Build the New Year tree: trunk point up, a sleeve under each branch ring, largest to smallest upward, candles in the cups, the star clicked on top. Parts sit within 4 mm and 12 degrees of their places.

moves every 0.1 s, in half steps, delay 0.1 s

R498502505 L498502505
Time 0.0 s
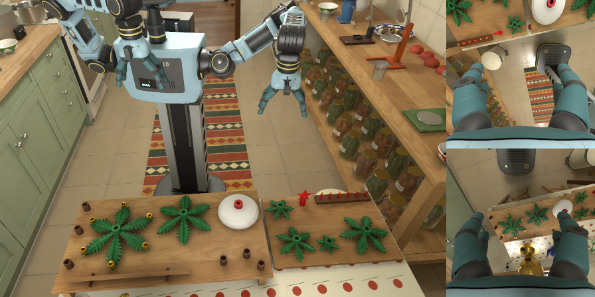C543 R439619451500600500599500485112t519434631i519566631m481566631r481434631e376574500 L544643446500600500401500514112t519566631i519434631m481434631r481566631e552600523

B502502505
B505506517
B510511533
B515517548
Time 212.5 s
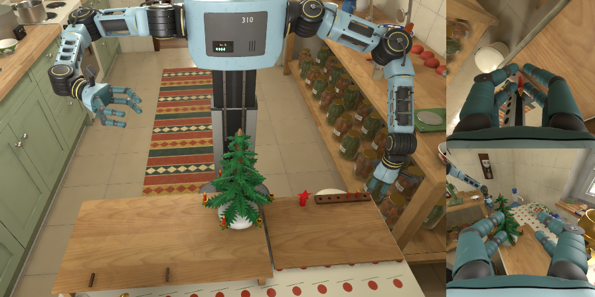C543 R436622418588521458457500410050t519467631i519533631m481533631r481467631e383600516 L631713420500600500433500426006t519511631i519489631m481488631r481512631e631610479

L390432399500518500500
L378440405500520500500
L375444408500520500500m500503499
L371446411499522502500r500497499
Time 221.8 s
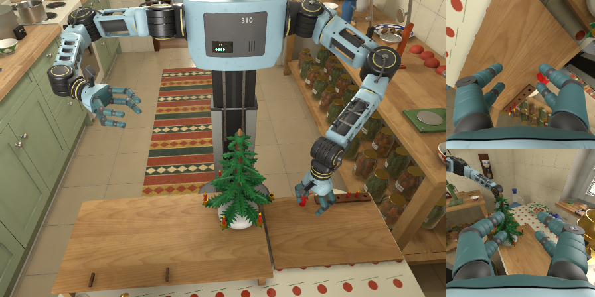C543 R436622417588521458457500410050t519467631i519533631m481533631r481467631e383600517 L570704403499600499439500579055t519536631i519464631m481464631r481535631e614614456

L587526570503572499500e551480556
L588526573501572498500
L588524571500572500500
L590524572500572500500
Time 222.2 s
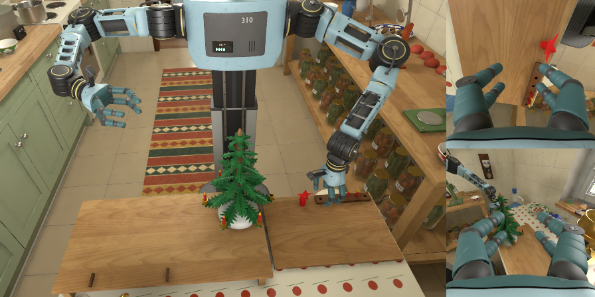C543 R436622417588521458457500410050t519467631i519533631m481533631r481467631e383600516 L585709416500600500480500598055t519536631i519464631m481464631r481535631e624611467

L590526572502572501500
L586532568501570498500
L578540560501562498500
L557542544501544498500
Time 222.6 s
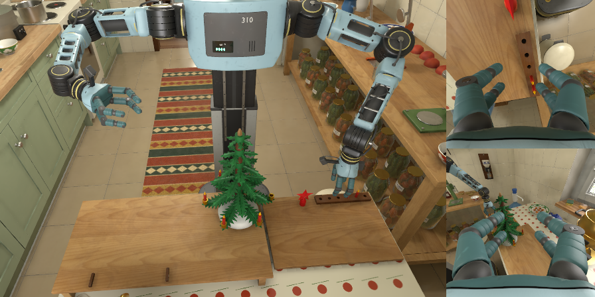C543 R436622417588521458457500410050t519467631i519533631m481533631r481467631e383600516 L603715430500600500529500596055t519536631i519464631m481464631r481535631e631608480

L533536524500526500500
L515524511
hold
L501504503
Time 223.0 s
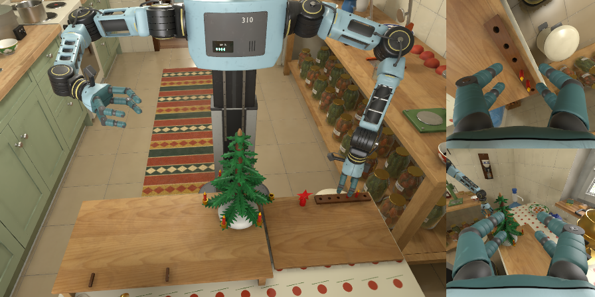C543 R436622417588521458457500410050t519467631i519533631m481533631r481467631e383600516 L609721434500600500544500590055t519536631i519464631m481464631r481535631e631609481

hold
hold
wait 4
L497498501
hold
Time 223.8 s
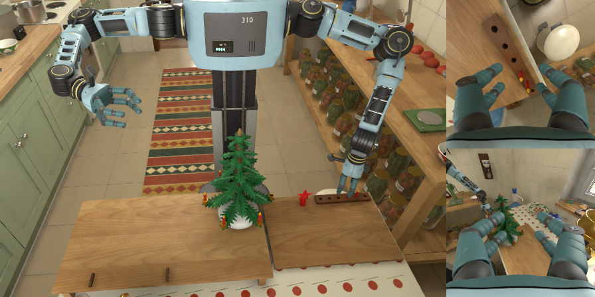C543 R436622417588521458457500410050t519467631i519533631m481533631r481467631e383600516 L609721434500600500544500590055t519536631i519464631m481464631r481535631e631609481

hold
hold
L501524503t500494500i500506500m500506500r500494500
L500546504t500488500i500512500m500512500r500488500
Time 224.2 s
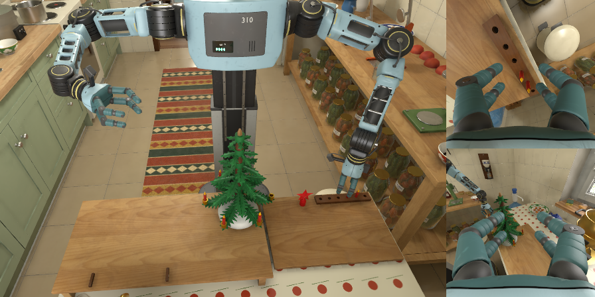C543 R436622417588521458457500410050t519467631i519533631m481533631r481467631e383600516 L609721434500600500544500590055t519536631i519464631m481464631r481535631e631609480

L498552504t500488500i500512500m500512500r500488500
L498542504t500487500i500512500m500512500r500488500
L501524503t500487500i500513500m500512500r500488500
Lt500488500i500513500m500512500r500488500
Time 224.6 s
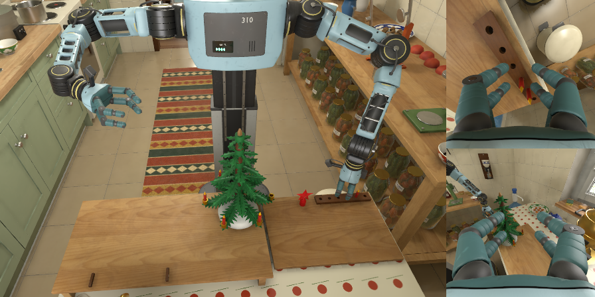C543 R436622417588521458457500410050t519467631i519533631m481533631r481467631e383600516 L609729434500600500544500590032t519523631i519475631m481475631r481524631e629614477

Lt500494500i500506500m500511500r500490500
Lt500496500i500506500m500505500r500495500
Lt500498499i500503499
L499496502t500494498i500508497m500505498r500495498
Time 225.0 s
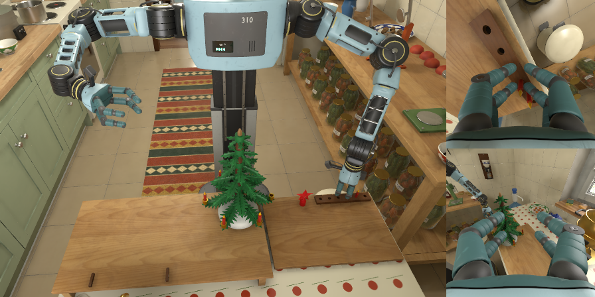C543 R436622417588521458457500410050t519467631i519533631m481533631r481467631e383600516 L609730434500600500544500590009t519512632i519487631m481487631r481513631e628614477

L499480502t500499500i500502500m500502500r500498500
L499458506e514472513
L497428525500502500500
L487408543500506500500t500501500m500502500r500498500
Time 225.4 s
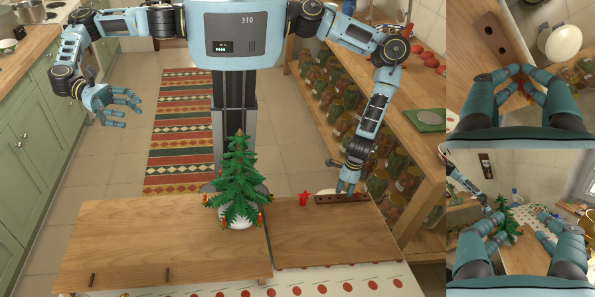C543 R436622417588521458457500410050t519467631i519533631m481533631r481467631e383600516 L609727434500600500544500590004t519510631i519490631m481488631r481512631e630612478

L455396532500520500500
L420396503500536500500
L389406469500552500500m500503499
L371420450502562501500r500497499
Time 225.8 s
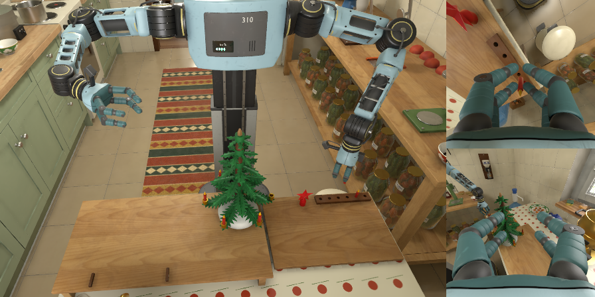C543 R436622418588521458457500410050t519467631i519533631m481533631r481467631e383600516 L599708438500600499556500583005t519511631i519489631m481488632r481512632e634604485

L360430451502568501500
L351438465502570501500e454506402
L346444491500570500500m500503499
L344450515500572500500
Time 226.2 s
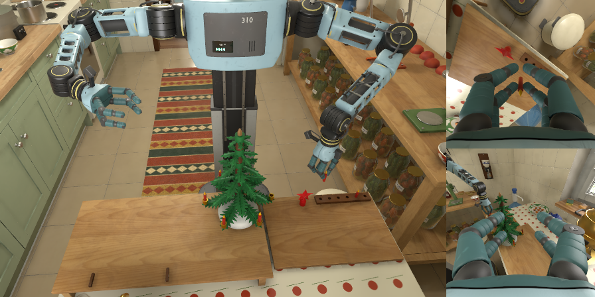C543 R436623417588521458457500410050t519467631i519533631m481533631r481467631e383600516 L578697431500600500582500557005t519511631i519489631m481488632r481512632e629606474

L346460540500570500500r500496498
L348470554499568502500
L354478570501564503500m500504499e410516417
L361486573501560503500e400516421
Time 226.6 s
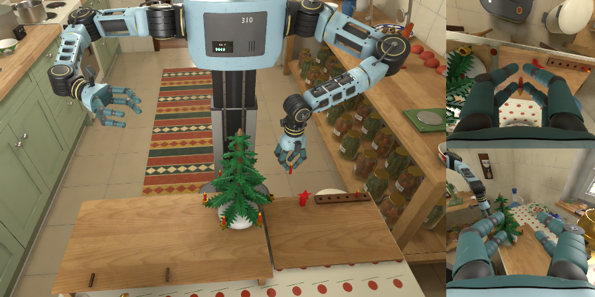C543 R436622417588521458457500410050t519467631i519533631m481533631r481467631e383600516 L546689437501600500599499512005t519511631i519489631m481488632r481511631e613608453

L378504550501550503500m500504498
L400524518499538502500
L432534491
L463532479r500496498
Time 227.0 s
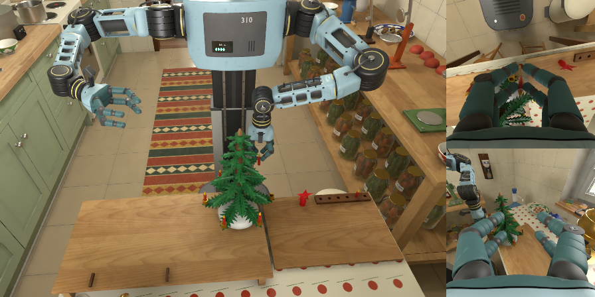C543 R435622417588521458457500410050t519467631i519533631m481533631r481467631e383600516 L526689444501600500599499485005t519511631i519489631m481489631r481511631e599611445

L487522481501502503500
hold
L502504496m500504499r500495499
hold
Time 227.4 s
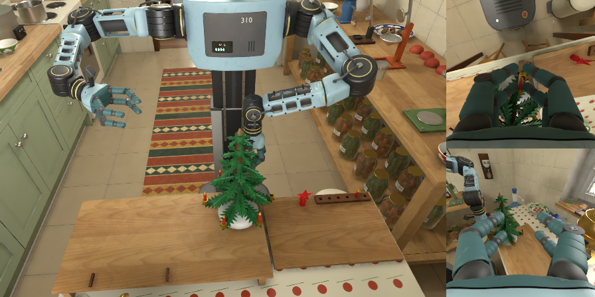C543 R436622417588521458457500410050t519467631i519533631m481533631r481467631e383600517 L521694441500600501598500481005t519511631i519489631m481489631r481511631e594614443

hold
Lm500505498
hold
hold
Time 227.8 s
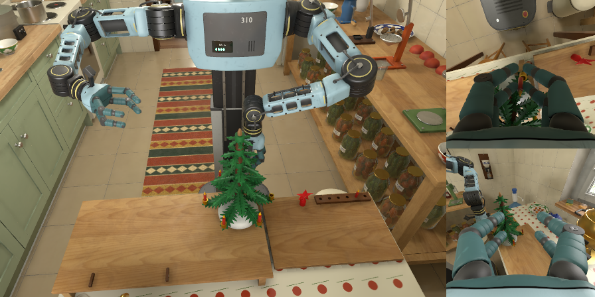C543 R435622417588521458457500410050t519467631i519533631m481533631r481467631e383600517 L521694441500600500598500481005t519511631i519489631m481488631r481511631e594614443

hold
Lm500505498
L505500504
Lr500495498
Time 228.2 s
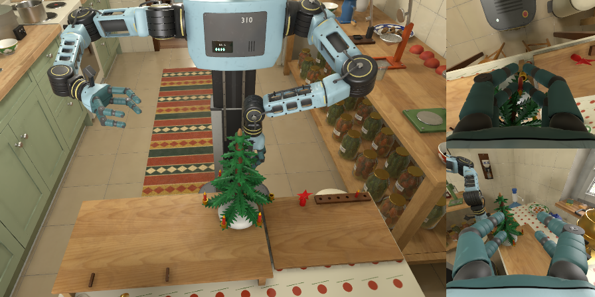C543 R436622417588521458457500410050t519467631i519533631m481533631r481467631e383600517 L521694441500600500598500481005t519511631i519489631m481489631r481511631e594614443

Lm500506498
hold
hold
L505502494501500498500
L509506489503500499500
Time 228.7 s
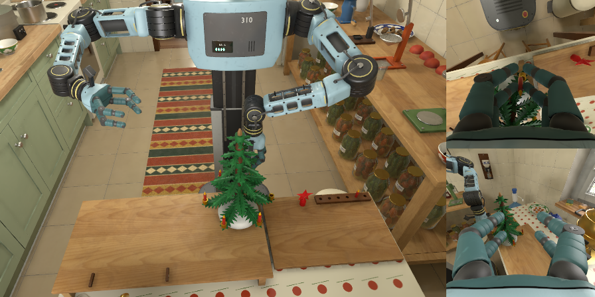C543 R436622417588521458457500410050t519467631i519533631m481533631r481467631e383600516 L522694441500600501598500481005t519511631i519489631m481489631r481511631e594614443

L509510489
L506512496
L504516502
L503520503r500495497
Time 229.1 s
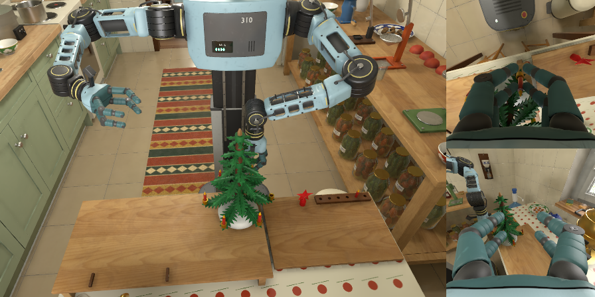C543 R436622417588521458457500410050t519467631i519533631m481533631r481467631e383600516 L523696439500600502598500481005t519511631i519489631m481489631r481511631e595615443

L503522503
L503522503
Lr500494498
hold
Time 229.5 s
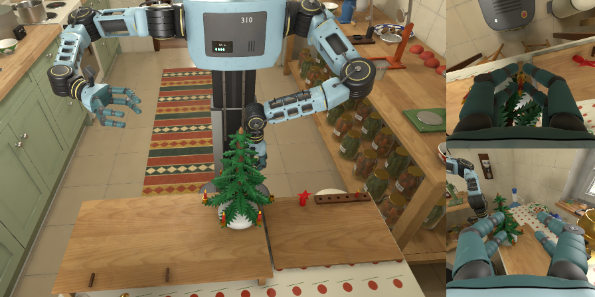C543 R435622417588521458457500410050t519467631i519533631m481533631r481467631e383600517 L523700439500600502598500481005t519511631i519489631m481489631r481511631e594616444

hold
Lm500506498
hold
L501500503t500495500i500506500m500503499r500498499
L501502503m500501500r500499500
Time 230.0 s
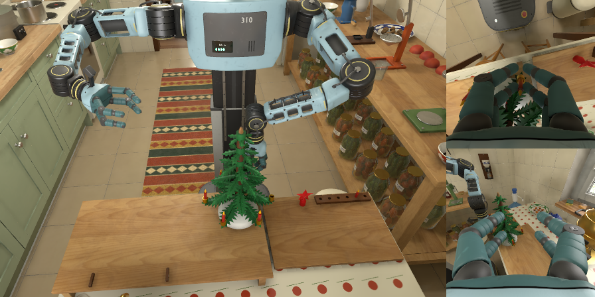C543 R436622417588521458457500410050t519467631i519533631m481533631r481467631e383600516 L523700439500600502598500481005t519511631i519489631m481489631r481511631e594617444

Lt500495500i500506500m500501500r500501500
Lt500498499i500505498m500505499r500495499
Lt500489493i500518489m500520490r500481490
L502504501t500494496i500511494m500512495r500487495
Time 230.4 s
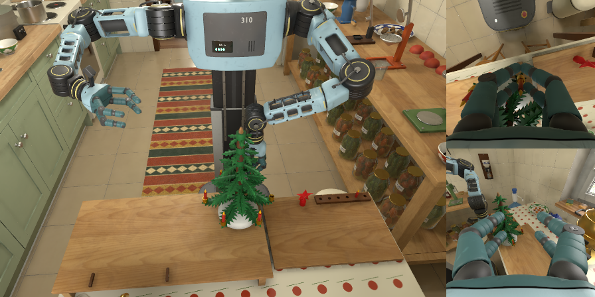C543 R436622417588521458457500410050t519467631i519533631m481533631r481467631e383600516 L523700439500600502598500481000t519507631i519493632m481489631r481512631e594617444

L502508501t500499499i500503498m500504498r500495498
L502512501i500502499
L503512503t500500499
Lt500499499m500505498
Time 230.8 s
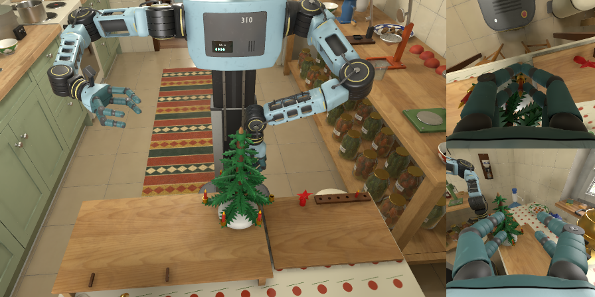C543 R436622417588521458457500410050t519467631i519533631m481533631r481467631e383600516 L523702439500600502598500481000t519507630i519494631m481489631r481511631e593618444

L501502503
L500496500
L501488498
Lt500498500
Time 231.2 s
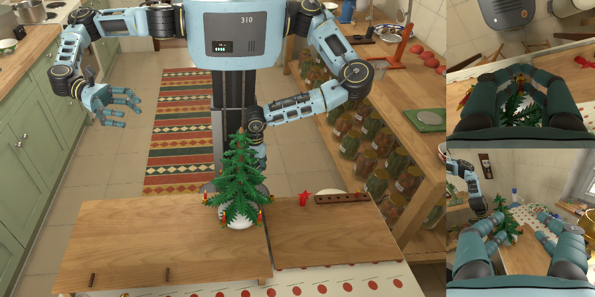C543 R436622417588521458457500410050t519467631i519533631m481533631r481467631e383600516 L523702439500600501598500481000t519508630i519494631m481489631r481511631e593618444

hold
hold
L502498501
hold
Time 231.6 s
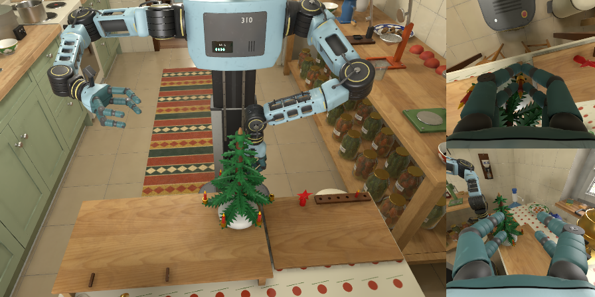C543 R436622417588521458457500410050t519467631i519533631m481533631r481467631e383600516 L523701439500600502598500481000t519507630i519494631m481489631r481511631e594617444

hold
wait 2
Lr500496498
Lt500503500i500498499m500500499r500500499
Lt500509500i500490500m500494500r500506500
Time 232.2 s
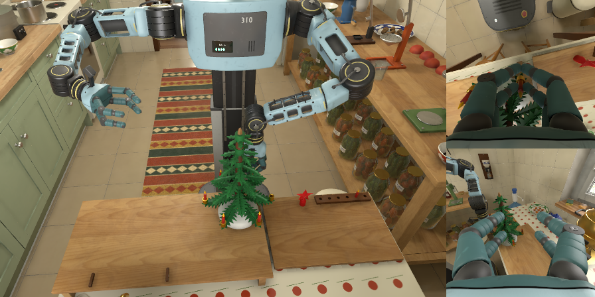C543 R436622417588521458457500410050t519467631i519533631m481533631r481467631e383600516 L523701439500600502598500481000t519507630i519494631m481489631r481511631e594617444

Lt500512500i500486500m500491500r500508500
Lt500510501i500488501m500491501r500508501
hold
L501498503m500498500
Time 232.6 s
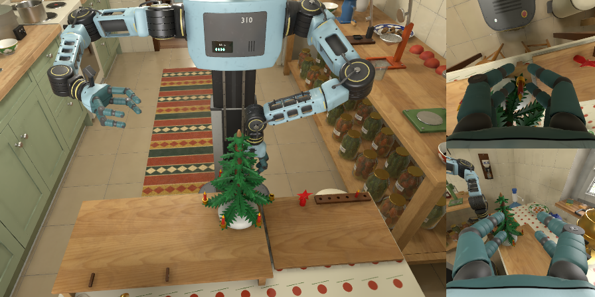C543 R436622417588521458457500410050t519467631i519533631m481533631r481467631e383600516 L523701439500600502598500481021t519519631i519482631m481481631r481519631e594617444

Lr500501500
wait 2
L506488516t500508500i500492500m500492500r500508500
L513476530t500516500i500484500m500484500r500516500
L531460547
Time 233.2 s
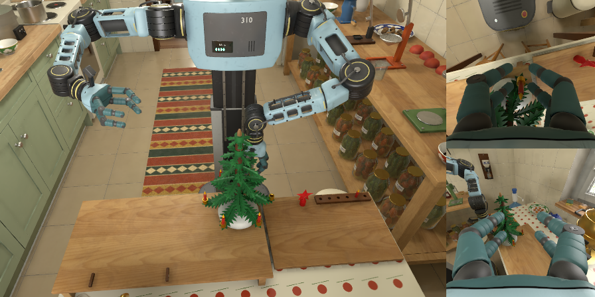C543 R436622417588521458457500410050t519467631i519533631m481533631r481467631e383600517 L523700440500600502598500481026t519521631i519479631m481479631r481521631e594617444

L552458555498496499500e553474518
L591480541496494500500m500495500e584470538
L624508517494490499500
L648530499494488499500
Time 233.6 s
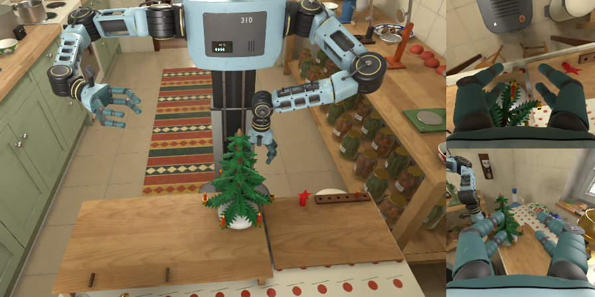C543 R435622417588520458457500410050t519467631i519533631m481533631r481467631e383600517 L534694448500600499599500483054t519536631i519465631m481465631r481535631e609612450

L655538492494488499500i500499500
L656540490491488500500
L656540490491488500500
L654540491491488500500
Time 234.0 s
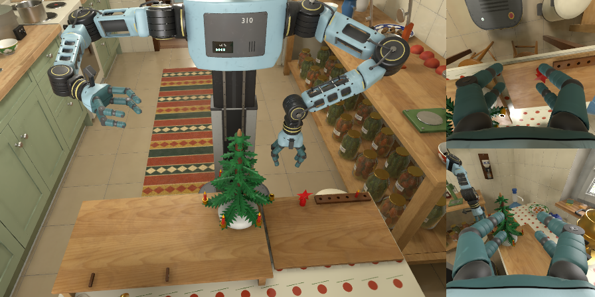C543 R436622417588521458457500410050t519467631i519533631m481533631r481467631e383600516 L558700446500600496599500489055t519536631i519464631m481464631r481536631e623609465

L654540489492488499500
L654540489490488498500
L655538487490488498500
L654538489489488499500
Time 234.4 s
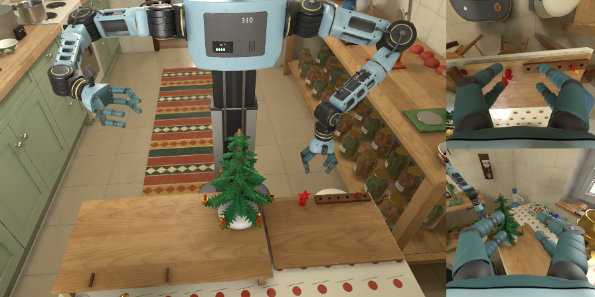C543 R436622417588521458457500410050t519467631i519533631m481533631r481467631e383600516 L585707444500600490600500497055t519536631i519464631m481464631r481536631e634605484

L650540489491488500500
L632544485492488499500
L608546481494490499500
L571542480495494498500
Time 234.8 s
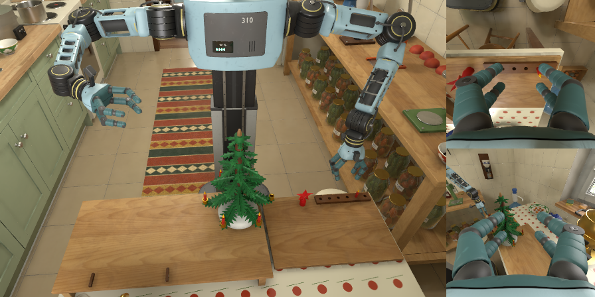C543 R436622417588521458457500410050t519467631i519533631m481533631r481467631e383600516 L612715441500599485600501504055t519536631i519464631m481464631r481536631e636603494

L537536482
L513522491
L502510496
hold
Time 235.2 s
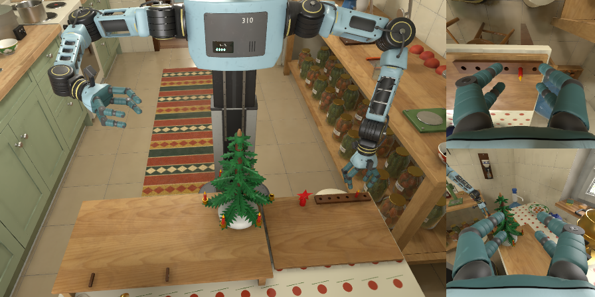C543 R436622417588521458457500410050t519467631i519533631m481533631r481467631e383600516 L622722438501599483600500506055t519536631i519464631m481464631r481536631e635605490

hold
hold
hold
hold
hold
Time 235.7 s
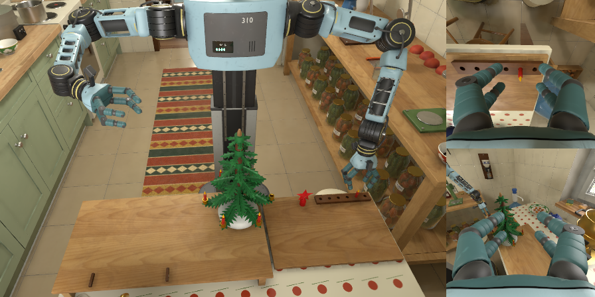C543 R436622417588521458457500410050t519467631i519533631m481533631r481467631e383600516 L621722438501598483600500507055t519536631i519464631m481464631r481536631e635605489

hold
L499498502
L497498501
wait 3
L501524503t500494500i500506500m500506500r500494500
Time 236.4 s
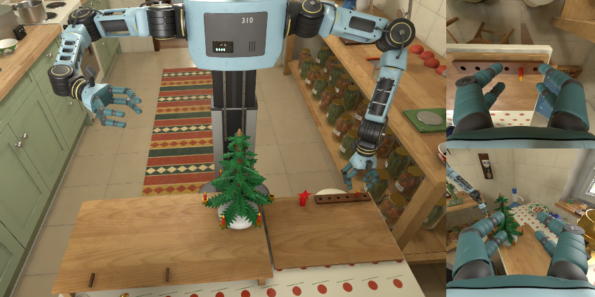C543 R436622417588521458457500410050t519467631i519533631m481533631r481467631e383600516 L621722438502598483600500507055t519536631i519464631m481464631r481536631e635605489

L501546503t500488500i500512500m500512500r500488500
L501552503t500488500i500512500m500512500r500488500
L500540500t500487500i500512500m500512500r500488500
L499524502t500487500i500512500m500513500r500488500
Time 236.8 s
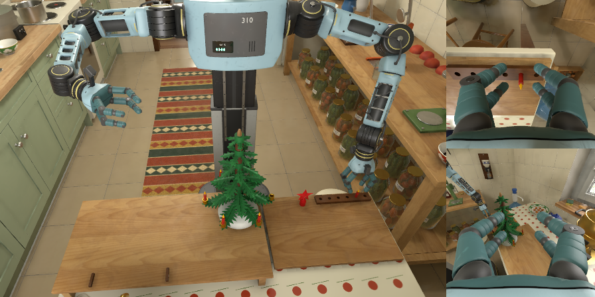C543 R436622417588521458457500410050t519467631i519533631m481533631r481467631e383600516 L621729438501599483600500506035t519525631i519474631m481474631r481526631e633610484

L499510502t500488500i500512500m500513500r500488500
Lt500494500i500508500m500506500r500490500
Lt500496500i500506500m500506500r500494500
Lt500497499i500503499m500504499r500497499
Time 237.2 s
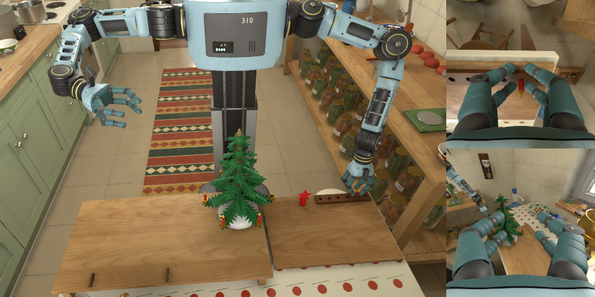C543 R436622417588521458457500410050t519467631i519533631m481533631r481467631e383600516 L621731438501598483600500507012t519513632i519485631m481486631r481515631e632610483

L500496500t500493498i500507497m500509497r500494497
L501480503t500499500i500502500m500502500r500498500
L499458506
L496428527m500501500
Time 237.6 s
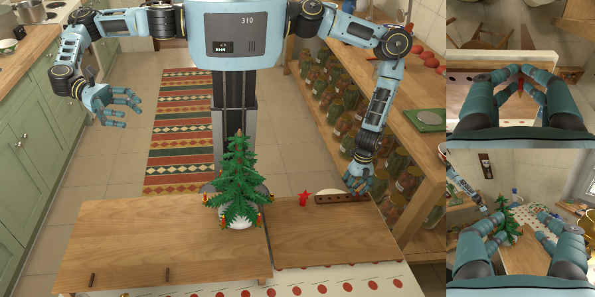C543 R436622417588521458457500410050t519467631i519533631m481533631r481467631e383600516 L621730438502598483600500507002t519508630i519490630m481489631r481512631e632610484

L486408544499504502500r500498500
L451400539499520502500m500502499
L409404516499536502500r500497499
L377418486500550500500m500503499
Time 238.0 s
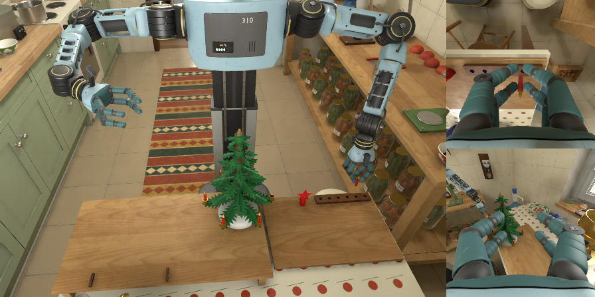C543 R436622417588521458457500410050t519467631i519533631m481533631r481467631e383600516 L618716443501598482600500503005t519510631i519489631m481488632r481512632e636602497

L360432460502558501500
L352440448502562501500
L352442444502562501500r500497499
L354444444500562500500m500503499
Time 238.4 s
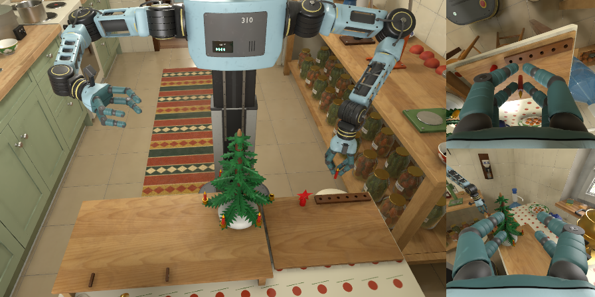C543 R436622417588521458457500410050t519467631i519533631m481533631r481467631e383600516 L595703438495599484596500470005t519510631i519489631m481488631r481512632e636602494

L356444445499562502500r500496499e462512390
L360446445499560502500m500504499
L371450446499556502500
L393460451499546502500r500496498
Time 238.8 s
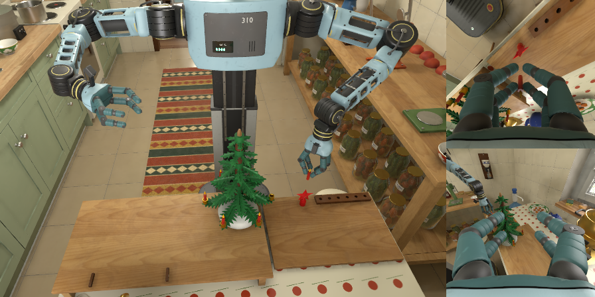C543 R436622417588521458457500410050t519467631i519533631m481533631r481467631e383600516 L569693427489599487577500437005t519510631i519489631m481488631r481511632e630604475

L418470458499536502500
L450486470499524502500
L471500478499516502500
L473520483m500505498
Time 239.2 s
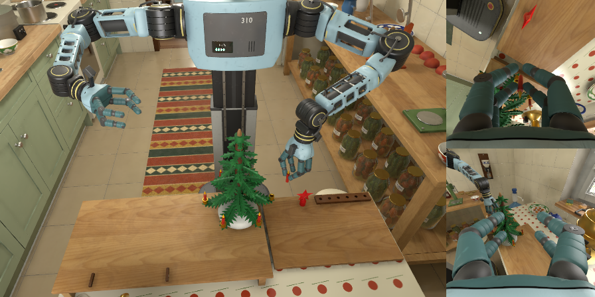C543 R435623417588521458457500410050t519467631i519533631m481533631r481467631e383600517 L552687419486599490560500420005t519510631i519489631m481488632r481511631e621605461

L463534485500506500500
L458538490r500496498
L460534495
L476520500r500495498
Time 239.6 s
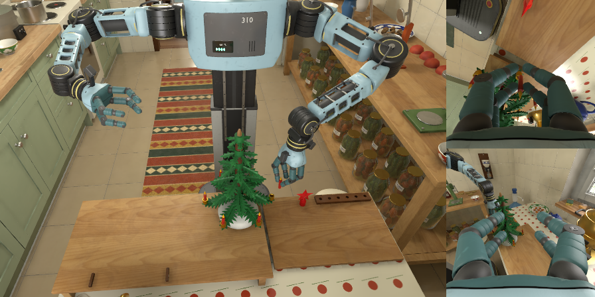C543 R436622417588521458457500410050t519467631i519533631m481533631r481467631e383600517 L546692416486599491556501417005t519510631i519489631m481489631r481511631e615608455

hold
L498502504m500505498
hold
L502500501
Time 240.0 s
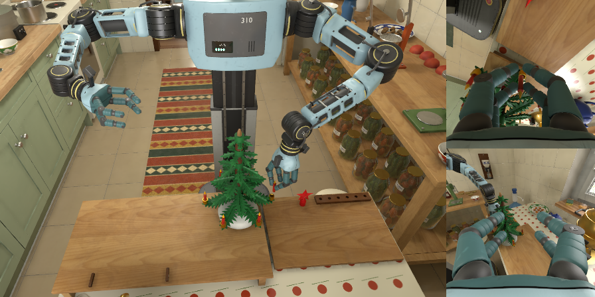C543 R436622417588521458457500410050t519467631i519533631m481533631r481467631e383600517 L542695416486599491556500417005t519510631i519489631m481489631r481511631e613610453

hold
hold
Lm500505498r500494499
hold
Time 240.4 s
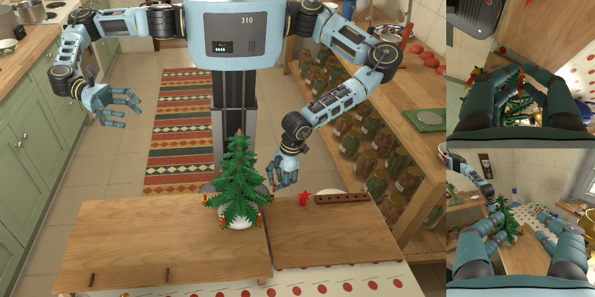C543 R436622417588521458457500410050t519467631i519533631m481533631r481467631e383600517 L542695416486599491556500417005t519510631i519489631m481489631r481511631e613610453

hold
Lr500494498
hold
L504500502
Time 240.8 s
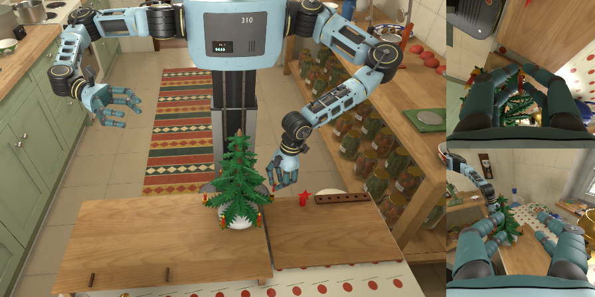C543 R436622417588521458457500410050t519467631i519533631m481533631r481467631e383600517 L543695416486599491556500417005t519510631i519489631m481489631r481511632e613610453

Lm500506498r500494497
hold
hold
hold
L494502493498500499500
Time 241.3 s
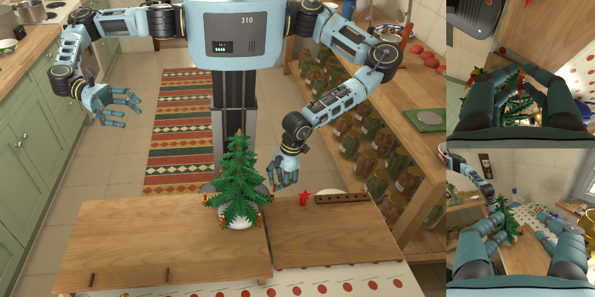C543 R436622417588521458457500410050t519467631i519533631m481533631r481467631e383600517 L543695416486599491556500417005t519510631i519489631m481489631r481511631e613610454

L487504485497500497500
L488508488497500497500
L494512495e485502489
L502518501e492502494
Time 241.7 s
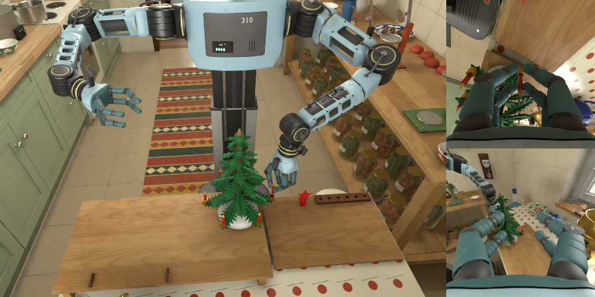C543 R436622417588521458457500410050t519467631i519533631m481533631r481467631e383600517 L541696414487599490556499417005t519510631i519489631m481489631r481511631e611611452

L503522503r500494497
L505522504m500507497
L505520504
L505514504
